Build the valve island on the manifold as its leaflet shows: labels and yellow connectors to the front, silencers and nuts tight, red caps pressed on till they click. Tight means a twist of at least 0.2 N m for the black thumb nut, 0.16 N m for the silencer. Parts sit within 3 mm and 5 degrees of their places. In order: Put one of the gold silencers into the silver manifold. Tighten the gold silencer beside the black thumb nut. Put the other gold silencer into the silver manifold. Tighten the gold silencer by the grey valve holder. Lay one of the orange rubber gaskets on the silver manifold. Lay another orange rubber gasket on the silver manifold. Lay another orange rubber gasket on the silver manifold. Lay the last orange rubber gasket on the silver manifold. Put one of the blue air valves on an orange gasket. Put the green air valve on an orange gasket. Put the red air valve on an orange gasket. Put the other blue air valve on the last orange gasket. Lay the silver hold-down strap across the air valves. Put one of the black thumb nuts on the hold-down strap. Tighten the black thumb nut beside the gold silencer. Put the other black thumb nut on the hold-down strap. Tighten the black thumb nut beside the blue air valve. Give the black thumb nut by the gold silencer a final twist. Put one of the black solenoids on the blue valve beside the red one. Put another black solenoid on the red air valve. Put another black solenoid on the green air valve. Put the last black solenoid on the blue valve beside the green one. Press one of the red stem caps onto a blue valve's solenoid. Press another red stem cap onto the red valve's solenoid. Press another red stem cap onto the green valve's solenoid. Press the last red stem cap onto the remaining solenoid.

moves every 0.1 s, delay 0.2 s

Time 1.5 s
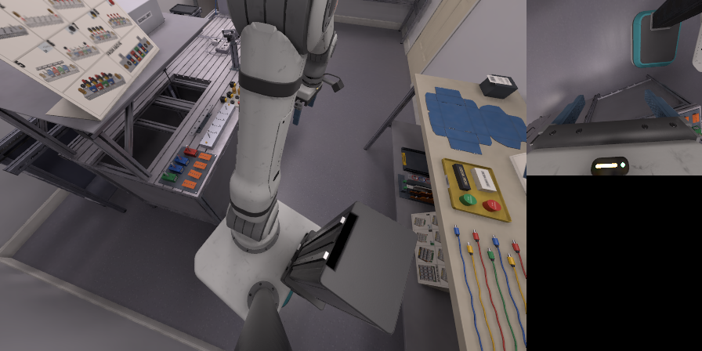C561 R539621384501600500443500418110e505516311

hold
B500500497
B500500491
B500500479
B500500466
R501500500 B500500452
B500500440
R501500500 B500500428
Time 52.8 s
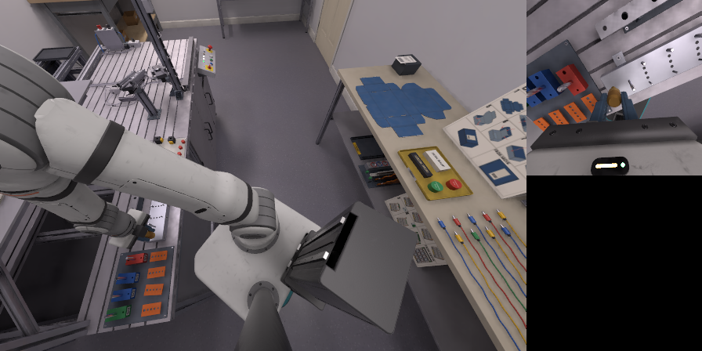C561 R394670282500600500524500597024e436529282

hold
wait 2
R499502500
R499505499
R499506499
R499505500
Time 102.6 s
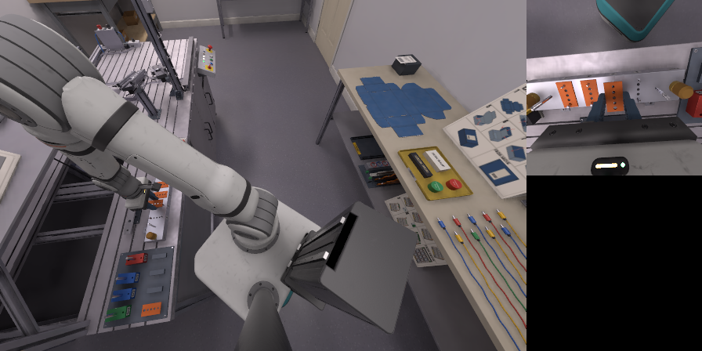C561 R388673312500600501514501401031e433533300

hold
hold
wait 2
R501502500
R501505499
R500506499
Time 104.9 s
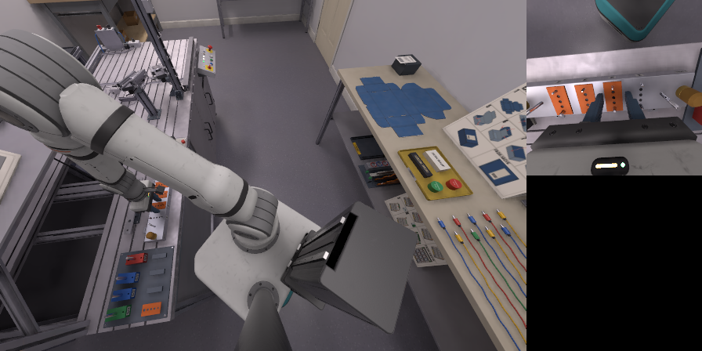C561 R389678312500600500514500401039e429537301

hold
R500492500
R500482498
R502471491
R504467482
R507471469
R509480458
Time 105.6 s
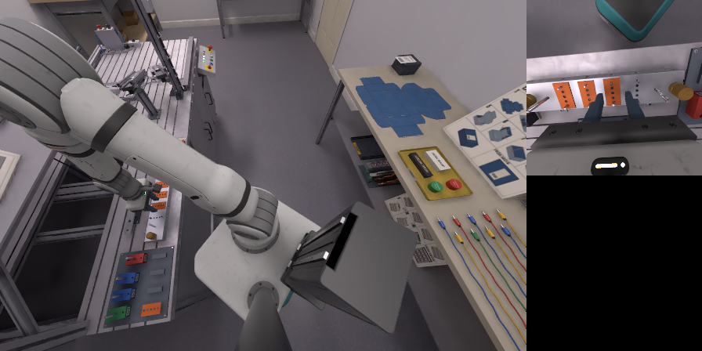C561 R389672311500600500514500401039e434532299

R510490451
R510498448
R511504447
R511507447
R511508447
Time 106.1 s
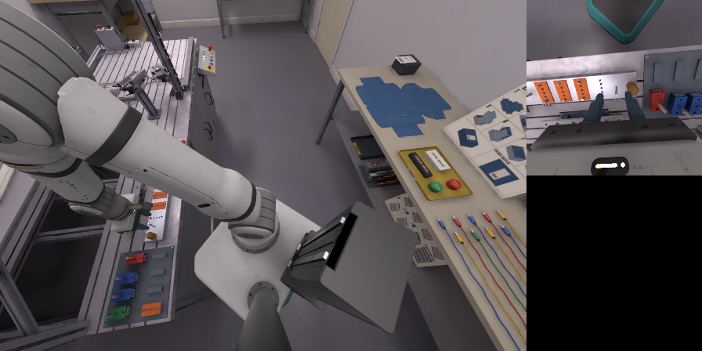C561 R393663289500600501514501401039e442525286

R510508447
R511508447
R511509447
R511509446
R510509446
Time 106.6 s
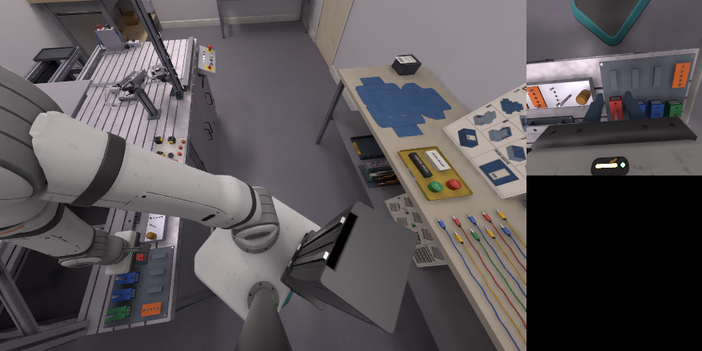C561 R398666264500600501514501401039e442526271

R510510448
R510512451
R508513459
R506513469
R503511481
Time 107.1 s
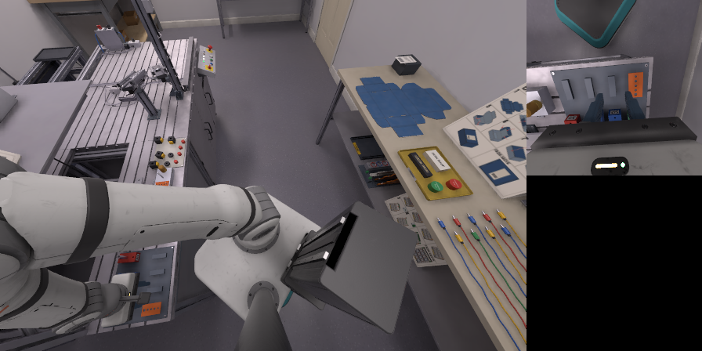C561 R404672234499600501514501401039e442531254

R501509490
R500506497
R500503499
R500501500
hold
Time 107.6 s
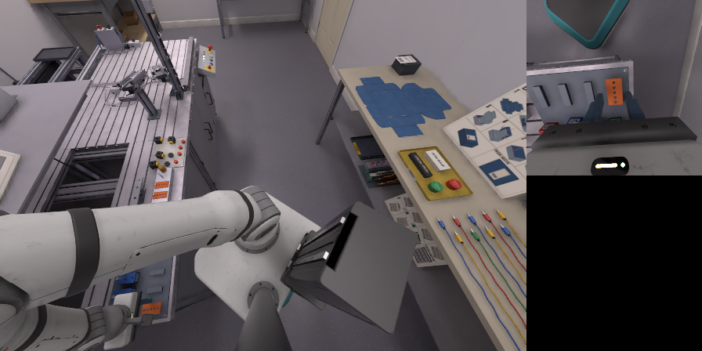C561 R406677224500600501514501401039e440535247

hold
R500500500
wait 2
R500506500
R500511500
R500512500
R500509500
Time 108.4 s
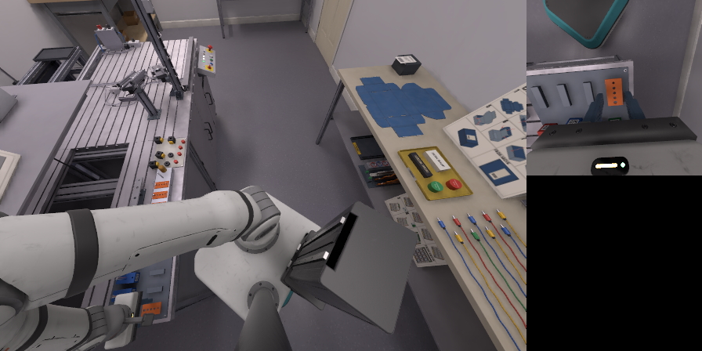C561 R406678224500600500514500401039e439536247

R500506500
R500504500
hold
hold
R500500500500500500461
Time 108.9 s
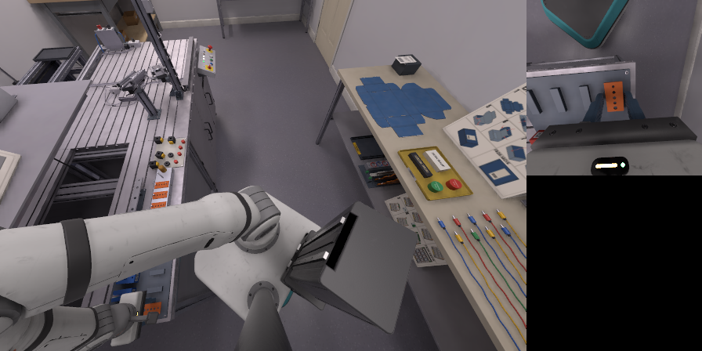C561 R406683224500600500514500401039e437539245

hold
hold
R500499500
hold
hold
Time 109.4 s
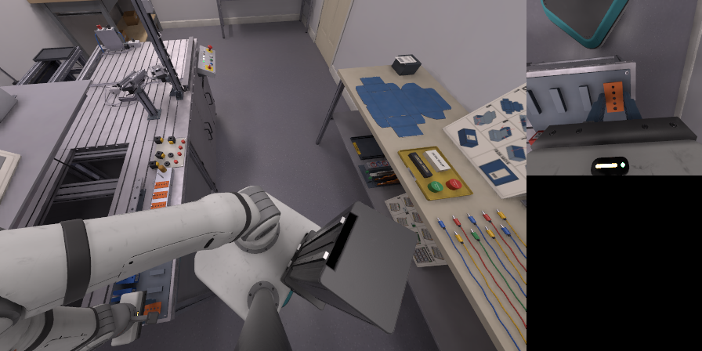C561 R406683224500600500514500401031e437539245

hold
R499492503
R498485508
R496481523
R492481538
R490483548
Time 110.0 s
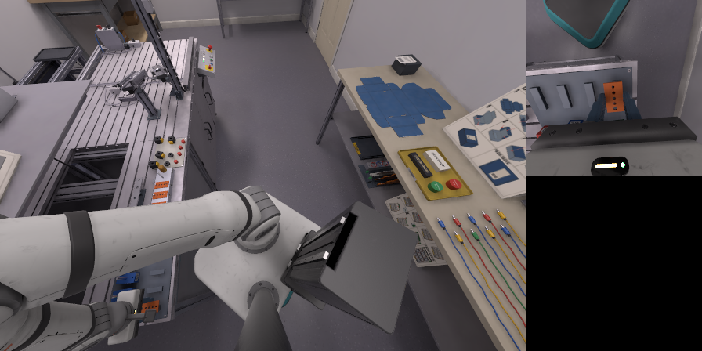C561 R405679227500600500515500401031e438537247

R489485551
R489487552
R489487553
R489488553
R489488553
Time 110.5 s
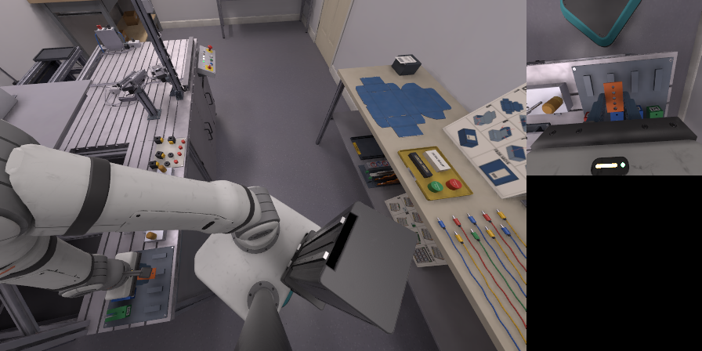C561 R400670252500600500514500401031e440529264

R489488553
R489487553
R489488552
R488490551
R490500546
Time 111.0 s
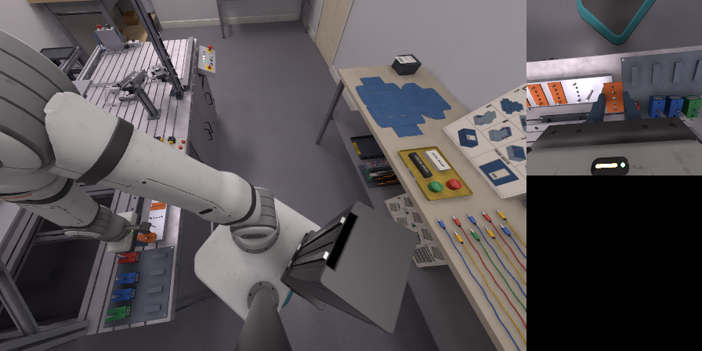C561 R395664277500600500514500401031e442526280

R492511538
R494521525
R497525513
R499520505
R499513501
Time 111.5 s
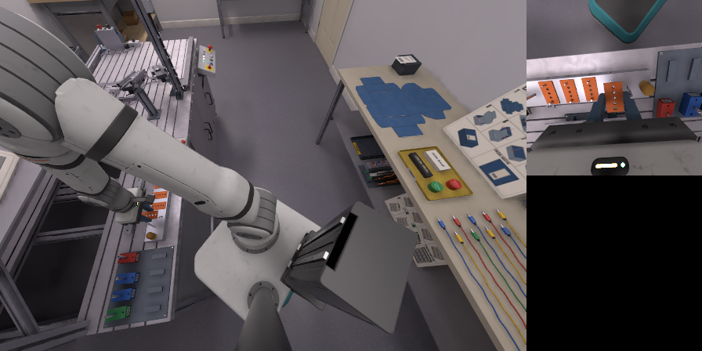C561 R391668299500600500514500401031e438528291

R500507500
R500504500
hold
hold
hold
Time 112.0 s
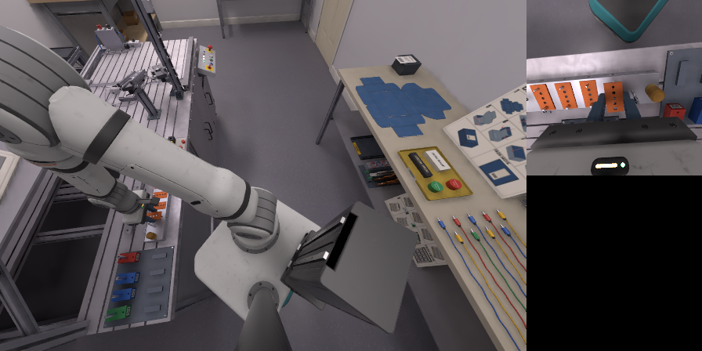C561 R390674300500600500514501401031e433532293

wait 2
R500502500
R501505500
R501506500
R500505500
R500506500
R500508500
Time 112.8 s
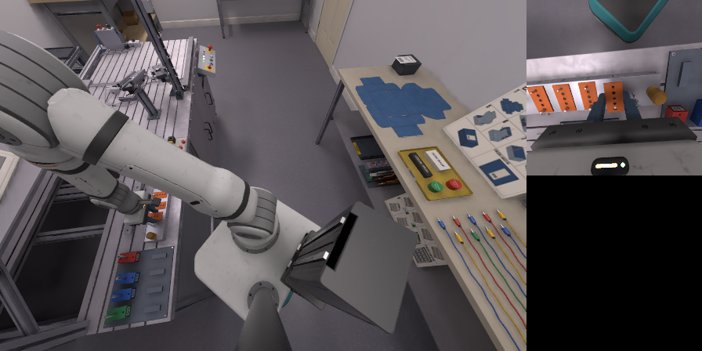C561 R391675300500600500514500401031e431533293

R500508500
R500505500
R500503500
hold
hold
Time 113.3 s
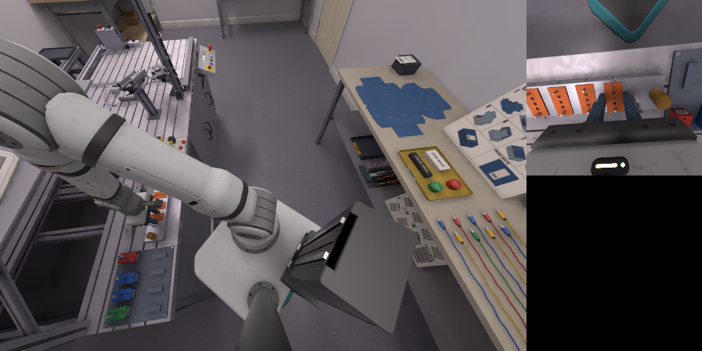C561 R390678300500600500514500401031e429536294

R500502500500500500515
R500502500500500500508
hold
hold
hold
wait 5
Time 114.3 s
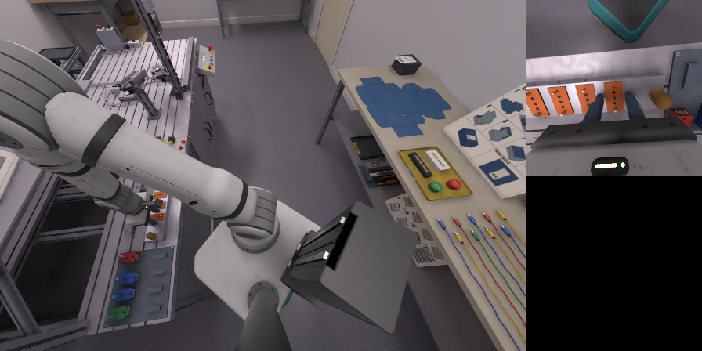C561 R390678300500600500515500401039e429536294

R500493499
R500483499
R500469499
R500461496
R498465488
R496476478
R492488466500501500500
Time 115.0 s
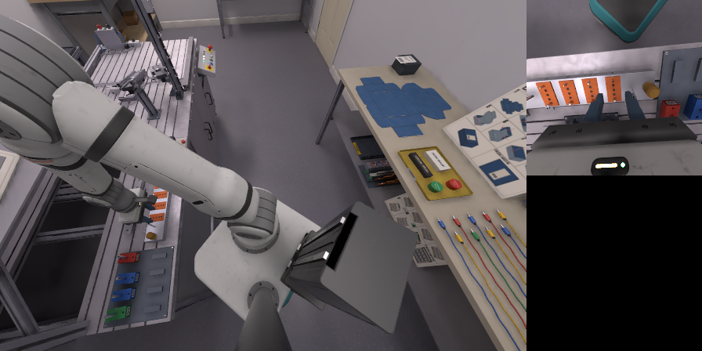C561 R390667299500600500514500401039e437529292

R491495456500502500500
R490498450
R490499449499501500500
R489499449499502500500
R490499449
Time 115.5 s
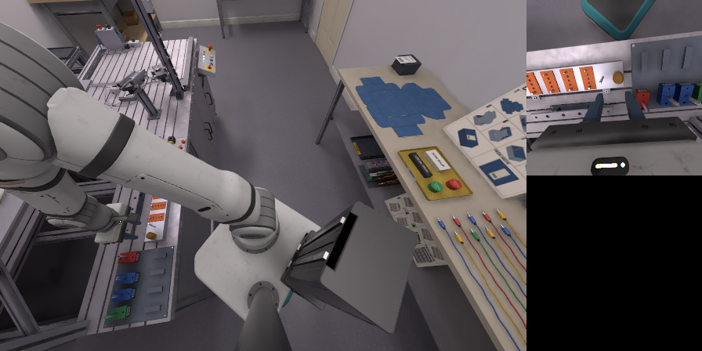C561 R387660281500600501513501401039e441526282

R490500449500502500500
R490502452
R492505462499501500500
R494508473
R497509485
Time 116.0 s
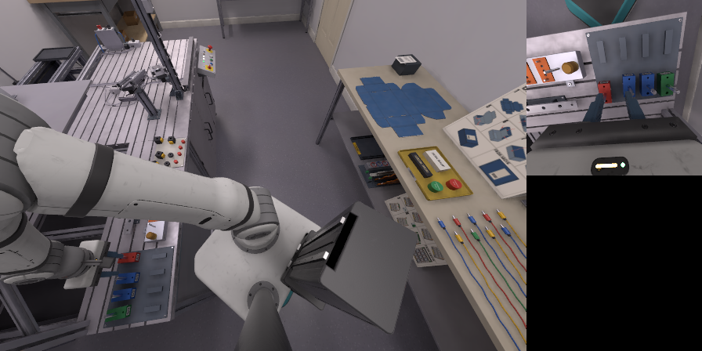C561 R381660254500600501510501400039e438530269

R498508493
R500505498
R500503499
hold
hold
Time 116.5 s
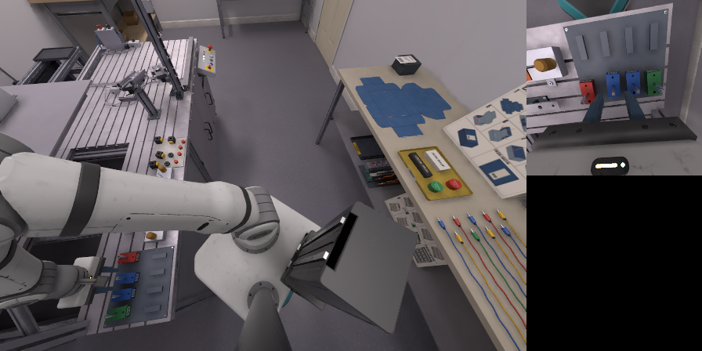C561 R379664246500600500509500400039e434533264

hold
hold
hold
R500507501
R500515501
R500524502
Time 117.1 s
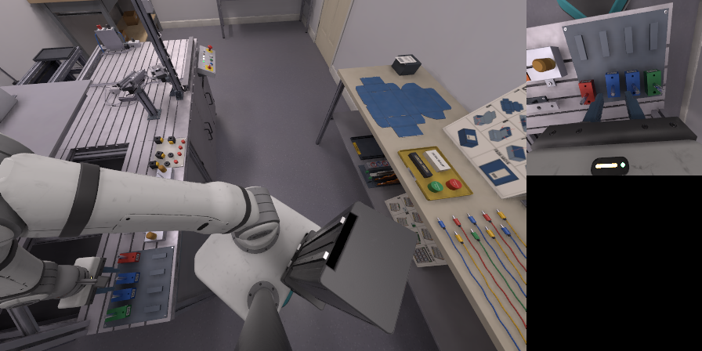C561 R379665246500600500509500400039e434533264

R500529502
R500527501
R500522500
R500514500
R500509500
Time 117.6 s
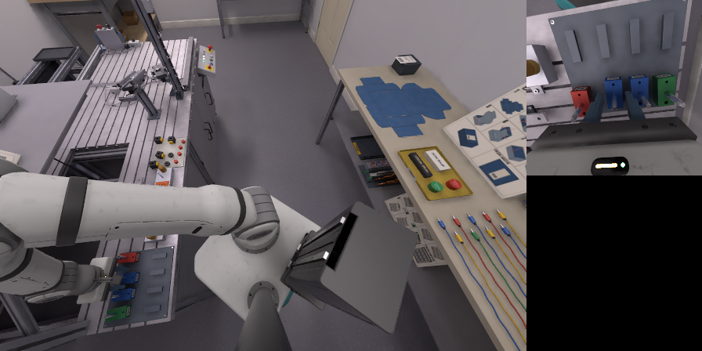C561 R379677247500600500509500400039e427540262

R500505500
R500503500
hold
hold
R500500500500500500461
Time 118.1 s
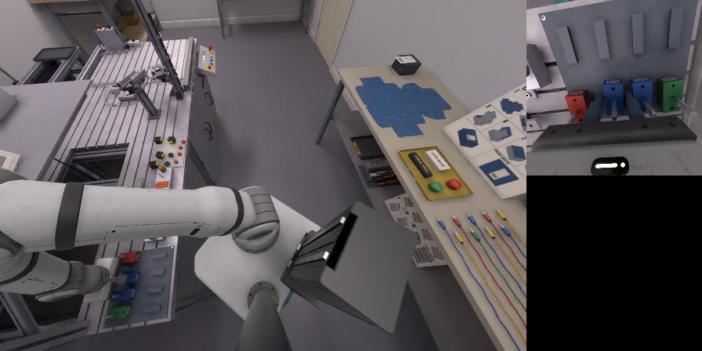C561 R379681247500600500509500400039e424543261

hold
hold
hold
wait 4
R500490500
R500478501
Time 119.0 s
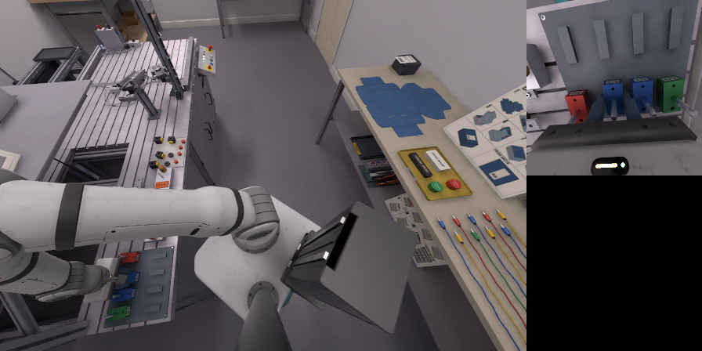C561 R379681247500600500509500400031e424543261

R501463506
R501456513
R502460524
R502472534
R503486545500499500500
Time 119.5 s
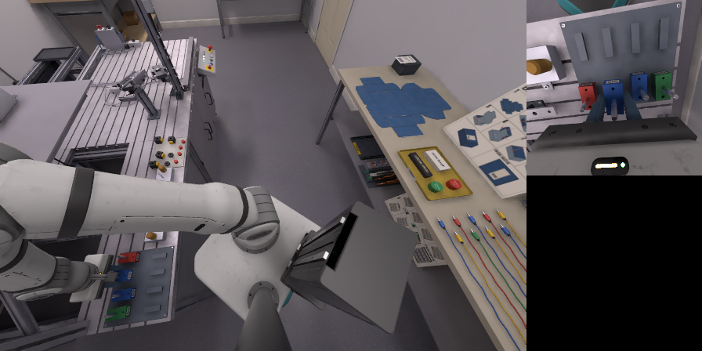C561 R379668249499600500509500400031e432535265

R504495552
R504499556501499500500
R503500557501499500500
R503501558
R504501558501499500500
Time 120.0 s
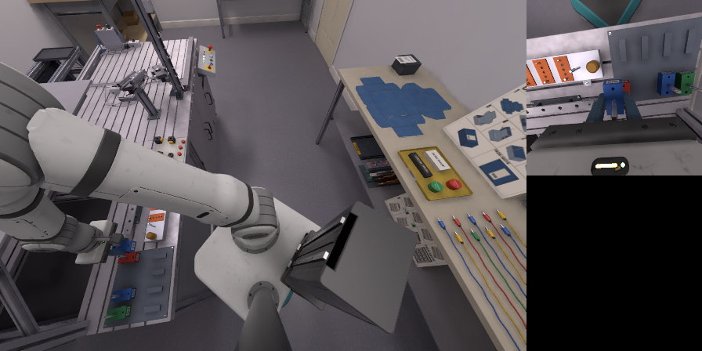C561 R381661273500600500510500401031e438528278

R504501558
R503501557501499500500
R503502558501498500500
R503502558
R504505557
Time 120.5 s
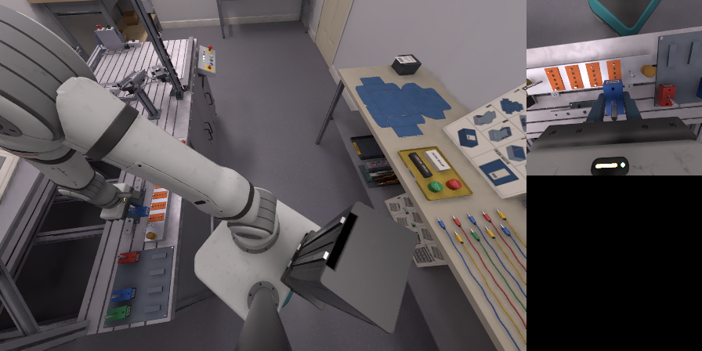C561 R383661303500600500512500401031e438528293

R503508555500499500500
R503513546
R501515535
R501515520
R500511509
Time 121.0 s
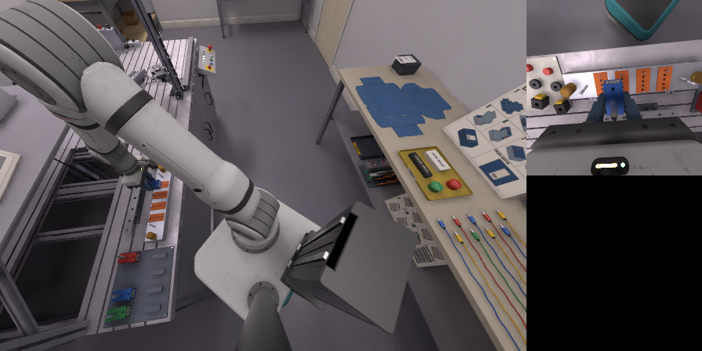C561 R385665332500600499514499401031e437533308

R500507502
R500504500
hold
hold
hold
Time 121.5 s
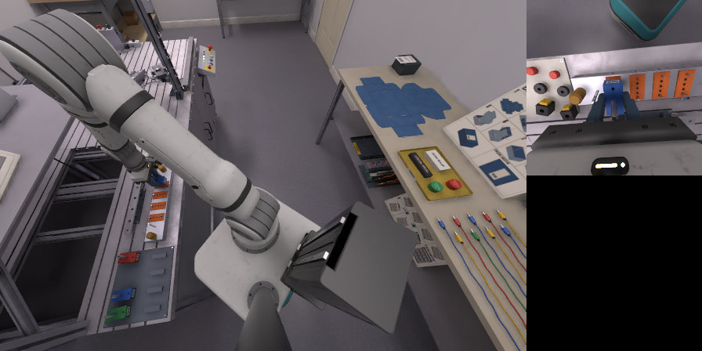C561 R385670337500600500514500401031e434536313

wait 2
R500502500
R501505500
R500507500
R500507500
R500506499
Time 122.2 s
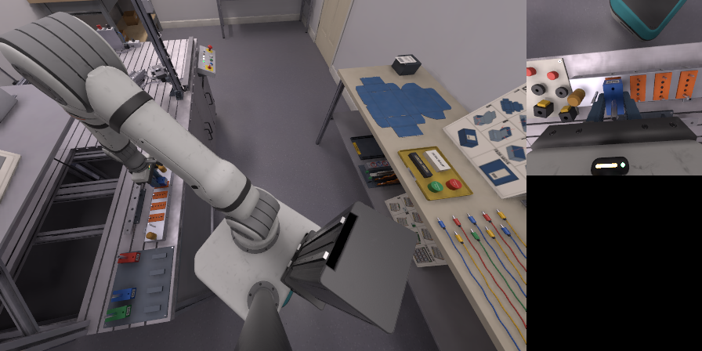C561 R386672337500600500514500401031e433537313

R501506499
hold
R500501500
hold
hold
